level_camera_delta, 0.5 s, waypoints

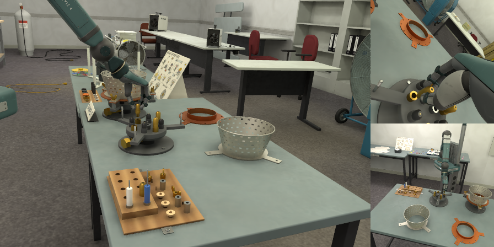R -154 331 1141, 6 100 2, 87 -6 49, 9, tips 16 33 124, 23 58 125, 6 57 125. Base. Camera 459, 2 32 95, 100 -5 0

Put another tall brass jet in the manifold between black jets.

R499506506500497499491t501518494i499492497m500491496 B500500500
